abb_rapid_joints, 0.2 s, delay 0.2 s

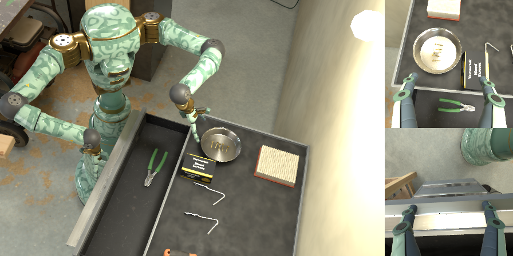R joints 94 58 -111 113 79 -61 -78, 378 -184 924, 12 12 -98, -70 71 0, 83, tips 0 -49 96, 0 50 96. L joints 105 31 -93 93 -109 102 16, 478 139 1106, 34 37 -86, 74 -67 0, 83, tips 0 47 97, 0 -47 97. Torso joints 422. Camera 1097 -378 2196, -47 36 -80, 48 87 12
T_ROB_R: MoveAbsJ [93.8,58.0,-111.0,112.9,79.5,-61.3,-77.6], vmax, fine, tool0;
T_ROB_R: g_MoveTo 83.2;
T_ROB_R: Set_thumb [0.0,-49.3,96.2];
T_ROB_R: Set_index [0.0,50.0,96.5];
T_ROB_L: MoveAbsJ [105.4,31.1,-92.6,93.1,-108.8,102.1,15.7], vmax, fine, tool0;
T_ROB_L: g_MoveTo 83.2;
T_ROB_L: Set_thumb [0.0,47.4,96.7];
T_ROB_L: Set_index [0.0,-47.0,97.3];
Set_torso [422.1];

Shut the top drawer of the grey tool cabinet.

T_ROB_R: MoveAbsJ [91.7,37.6,-107.2,91.9,85.8,-61.8,-79.0], vmax, fine, tool0;
T_ROB_R: Set_thumb [0.0,-49.4,96.6];
T_ROB_R: Set_index [0.0,48.0,97.5];
T_ROB_L: MoveAbsJ [113.4,40.6,-96.7,106.6,-102.1,102.9,19.3], vmax, fine, tool0;
T_ROB_L: Set_thumb [0.0,47.5,96.7];
T_ROB_L: Set_index [0.0,-46.7,97.4];
